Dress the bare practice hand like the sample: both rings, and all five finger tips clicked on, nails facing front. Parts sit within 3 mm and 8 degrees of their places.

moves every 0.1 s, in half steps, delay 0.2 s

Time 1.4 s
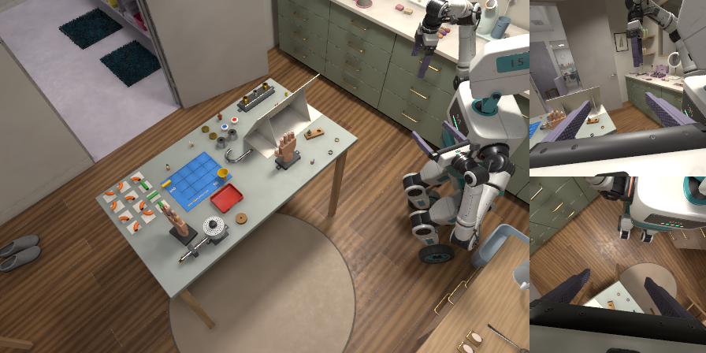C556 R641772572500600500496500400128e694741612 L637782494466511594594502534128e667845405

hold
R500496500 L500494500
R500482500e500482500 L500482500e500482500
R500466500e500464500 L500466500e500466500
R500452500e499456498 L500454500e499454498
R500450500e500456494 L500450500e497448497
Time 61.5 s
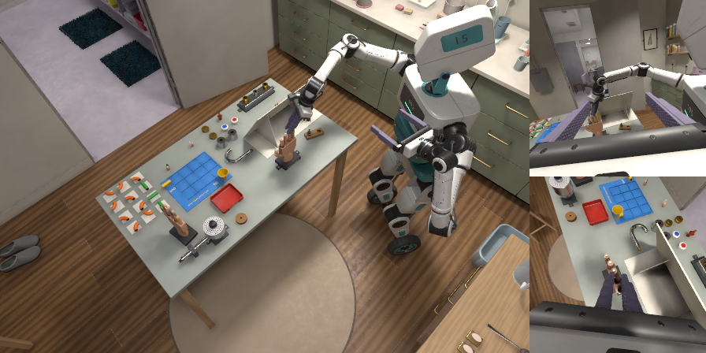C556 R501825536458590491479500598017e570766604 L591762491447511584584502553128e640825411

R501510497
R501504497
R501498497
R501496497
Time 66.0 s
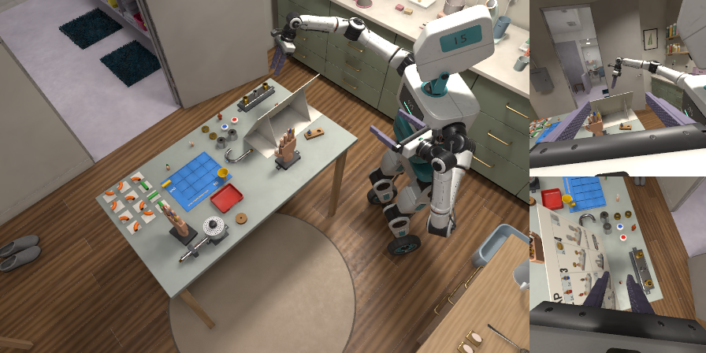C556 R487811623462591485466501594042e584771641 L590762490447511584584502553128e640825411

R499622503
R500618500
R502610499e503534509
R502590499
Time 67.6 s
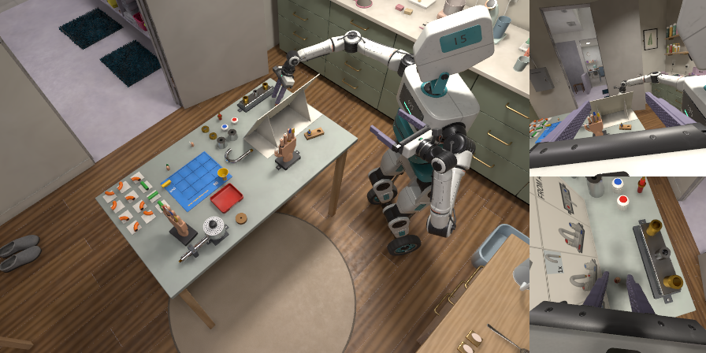C556 R486866628462591486465500594042e585792647 L591762490447511584584502553128e640825411

R498542501
R498542501500500500486
R500532500
R500520500
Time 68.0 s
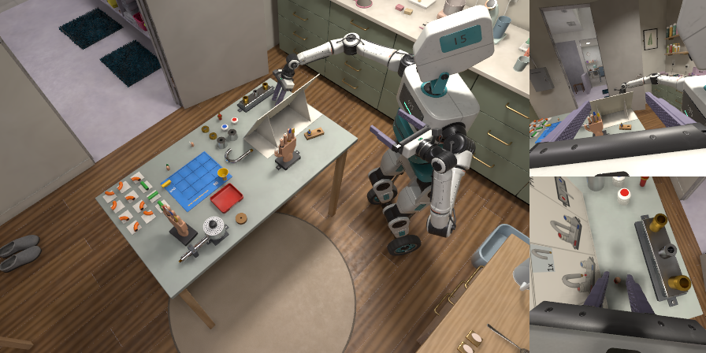C556 R486873628462591485465500594030e584795646 L591762490447511584584502553128e640825411

hold
R500502500
hold
R501500502501500502472
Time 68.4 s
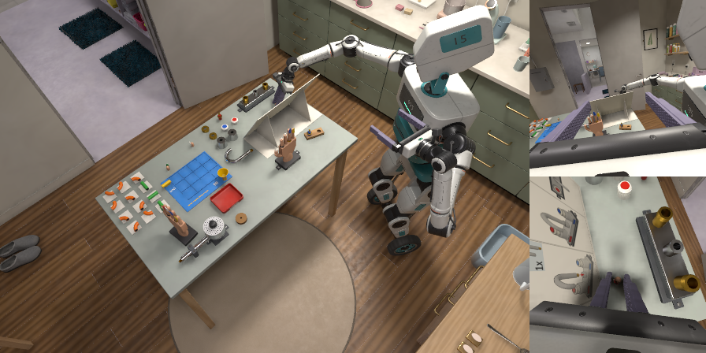C556 R485876628462591485465500594028e584797645 L591762490447511584584502553128e640825411

hold
R500500500500500500500
hold
hold
hold
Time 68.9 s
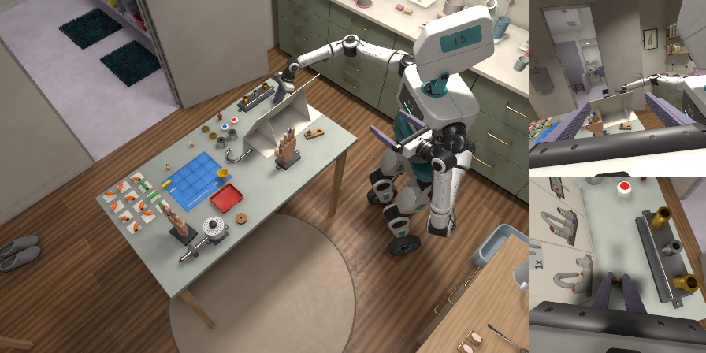C556 R486876629462591486465500594017e584797645 L591762490447511584584502553128e640825411

R500494500
R500482500
R500470500
R500462500
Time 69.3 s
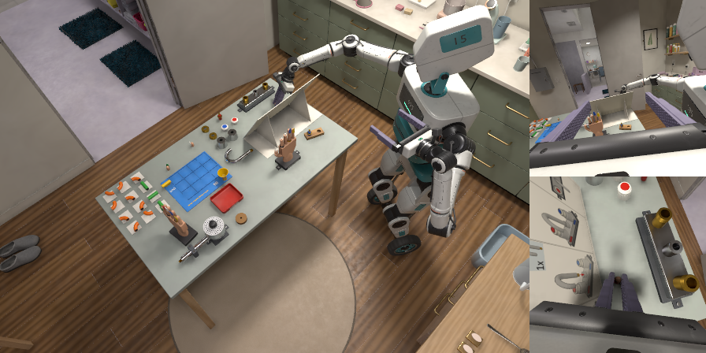C556 R486875628462591486465500594017e584797645 L590762490447511584584502553128e640825411

R500470500
R500486500
hold
R501500502
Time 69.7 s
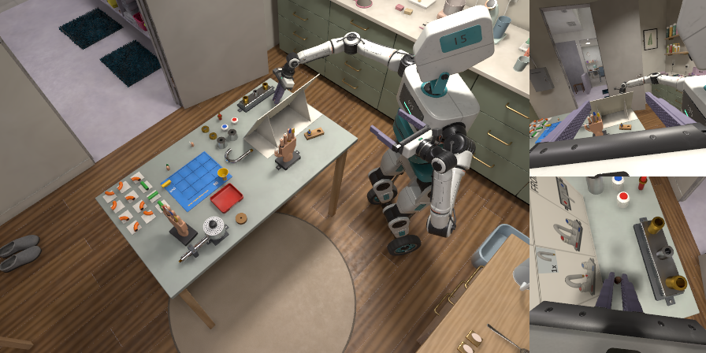C556 R485869628462591486465500594017e585794646 L591762490447511584584502553128e640825411

hold
hold
R500482500
R500458500
R499424498
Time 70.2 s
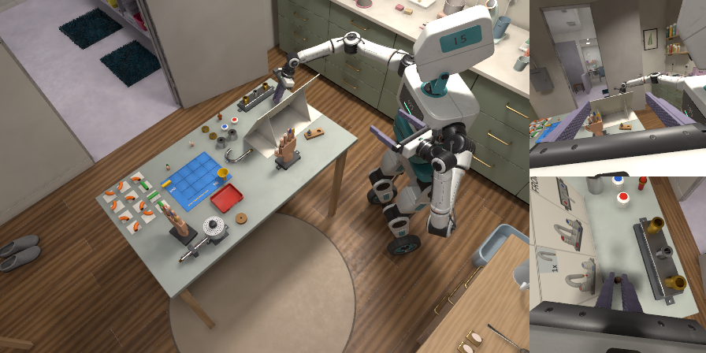C556 R486868629462591486465500594017e585794647 L591762490447511584584502553128e640825411

R499398498
R500382500e501448497
R500376500
R500374500
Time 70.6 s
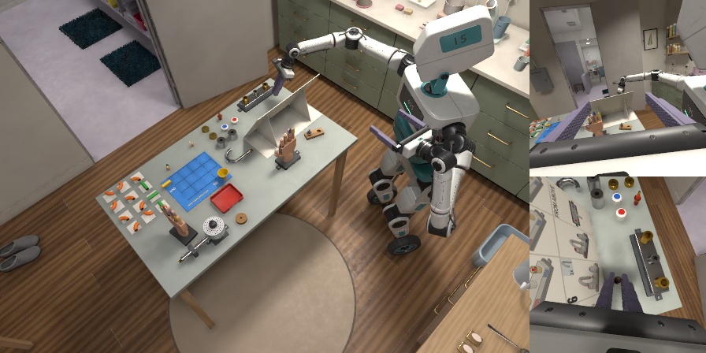C556 R485850628461591486465500594017e586788648 L591762490447511584584502553128e640825411

R499376498
R498380490
R501386474499502498500
R502404446500506500500
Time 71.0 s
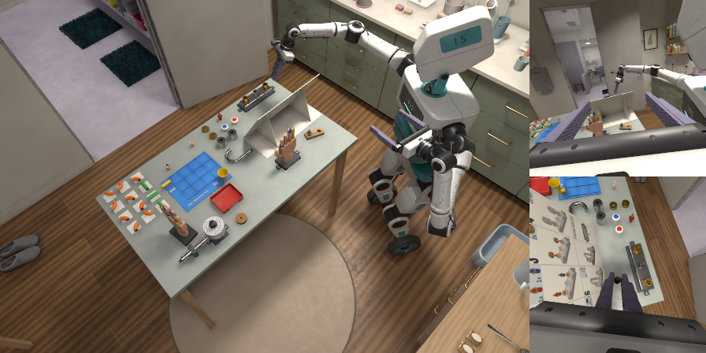C556 R486823628462591485465500594017e585777645 L591762490447511584584502553128e640825411

R504426418500510500500
R505450396502512499500
R507466385500514500500
R507478378500514500500
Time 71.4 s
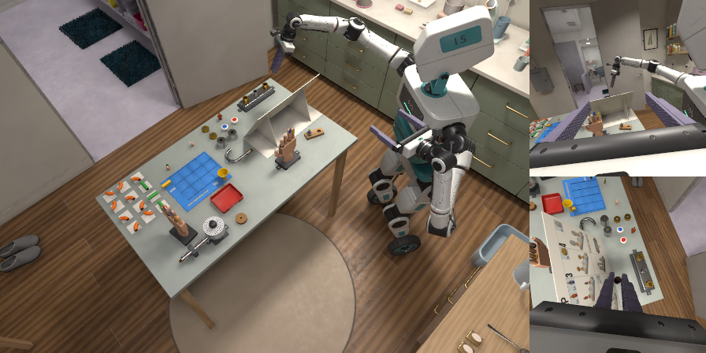C556 R486804615461591487470500595017e582768637 L591762490447511584584502553128e640825411

R507484378500514500500
R508492376498514501500e481474443
R508496376498514501500
R508500376498514501500
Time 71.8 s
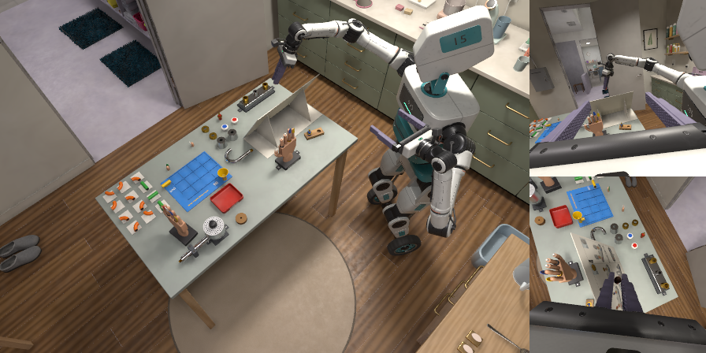C556 R488799588460591492480500598017e579763627 L591762490447511584584502553128e640825411

R507506378500514500500
R506512376500514500500
R507518378500514500500
R507528380500514500500
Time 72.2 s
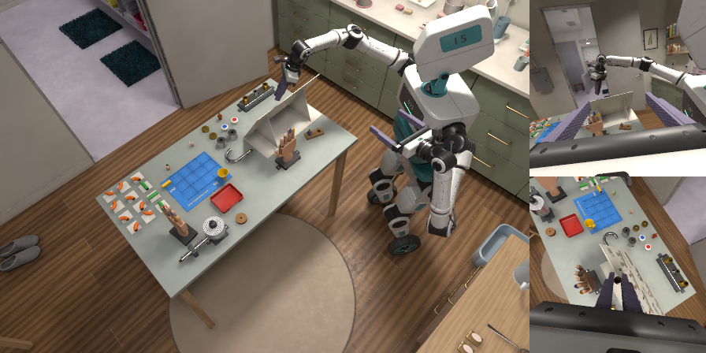C556 R490800561460591496491500600017e574759611 L590762490447511584584502553128e640825411

R507536387498514501500
R505554404499510503500
R503566427501508502500
R501570457
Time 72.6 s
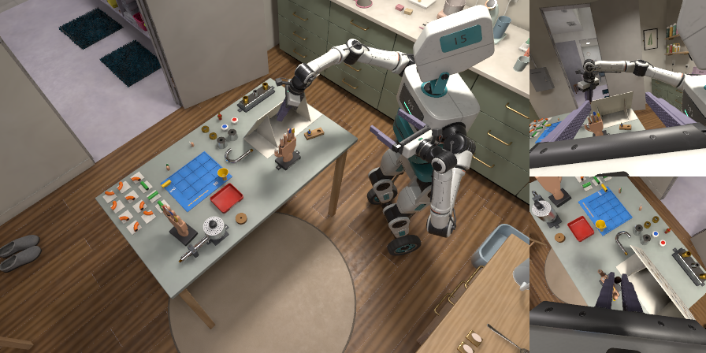C556 R491807536460592501502500600017e572761588 L591762490447511584584502554128e640825411

R501562480
R501542496498500501500
R500522500
R501508502
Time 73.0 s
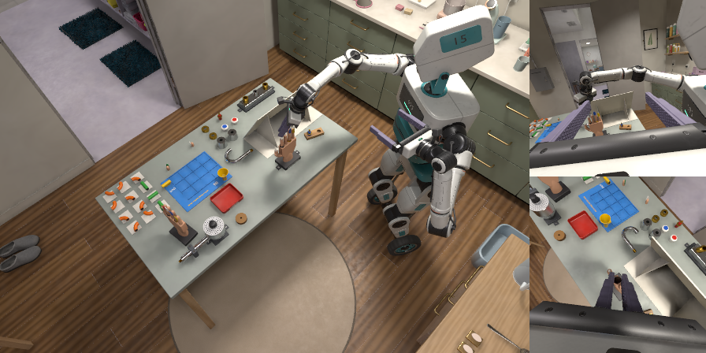C556 R492821528459591502505500600017e571767580 L590762490447511584584502553128e640825411

hold
R500500500
hold
hold
R500504500
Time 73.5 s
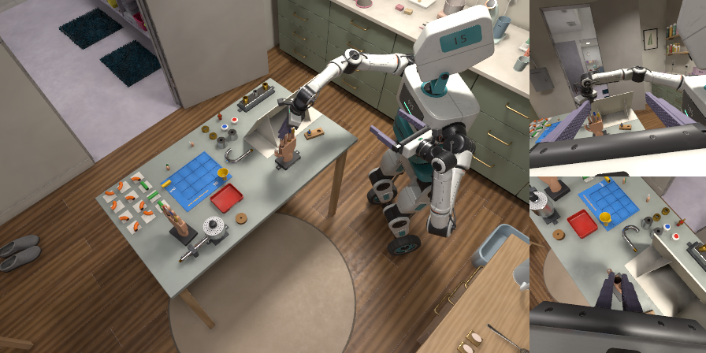C556 R492823528459591502505500600017e570768582 L591762490447511584584502553128e640825411

R500506500
R498510501
R498512501
R500516500
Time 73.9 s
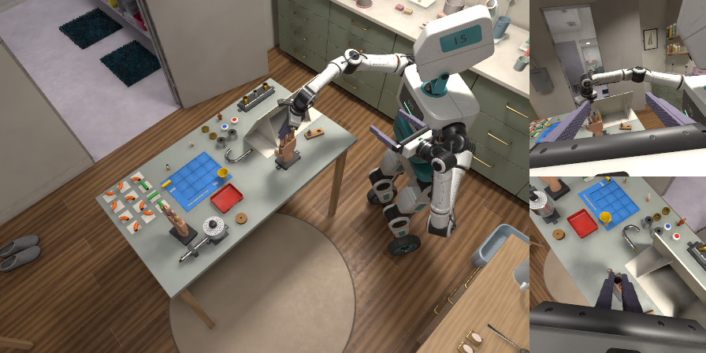C556 R492823528459591502505500600017e570768582 L591762490447511584584502553128e640825411

R502520499
R502520499
R500518500
hold
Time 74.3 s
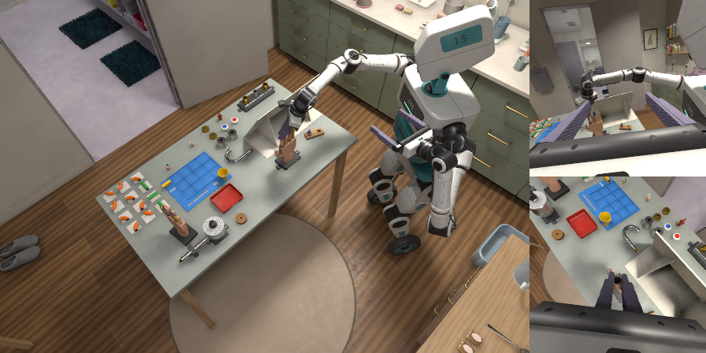C556 R492825528458591502505500600017e570769582 L591762491447511584584502553128e640825411

hold
R500524500
R500530500
R500532500
R500534500
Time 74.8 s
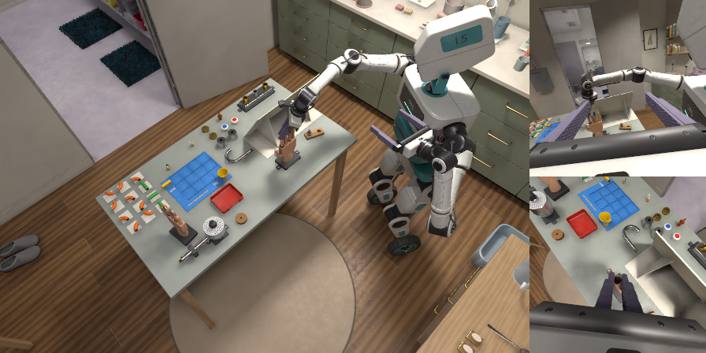C556 R492825528458591502505501600017e570769583 L591762491447511584584502553128e640825411

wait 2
R500536500
R500538500
hold
R499538498
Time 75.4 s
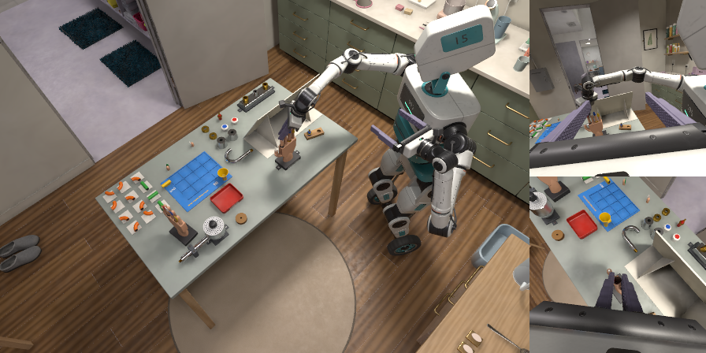C556 R492825528457590501505501600017e570769583 L591762491447511584584502553128e640825411

hold
hold
hold
R502522499
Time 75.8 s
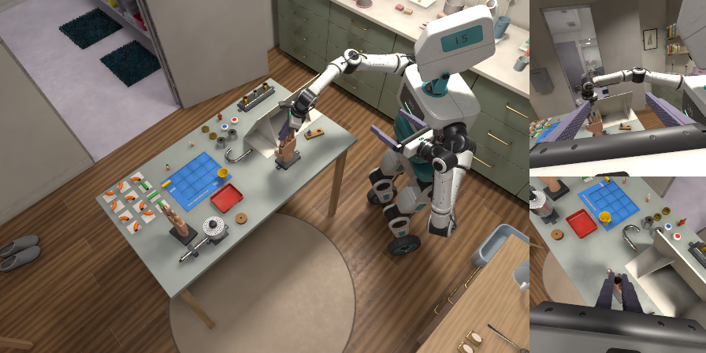C556 R492826528457590502505500600017e570770583 L591762491447511584584502553128e640825411

R502514499
R500506500
R499500498
R499498498
R499496498
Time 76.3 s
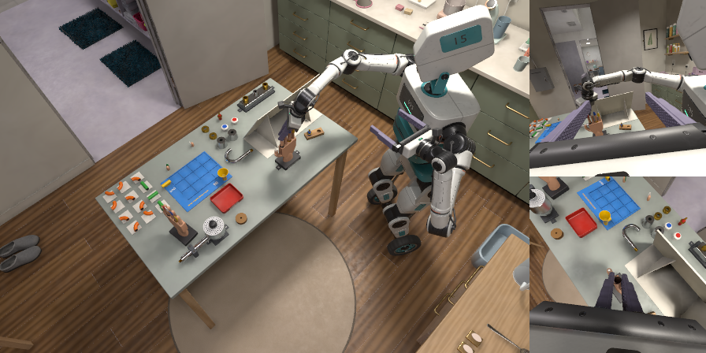C556 R492826528459591502505500600017e570770583 L591762490447511584584502553128e640825411

hold
hold
R500498500
R500500500500500500514
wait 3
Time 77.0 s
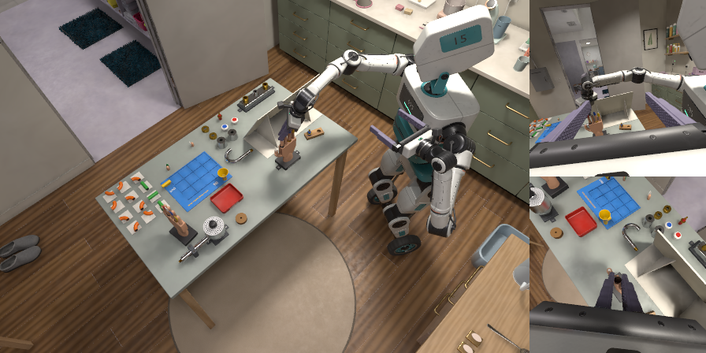C556 R492826528459591502505500600017e570770582 L591762490447511584584502553128e640825411

hold
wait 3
R500488500
R501470502500500500508
R505444509
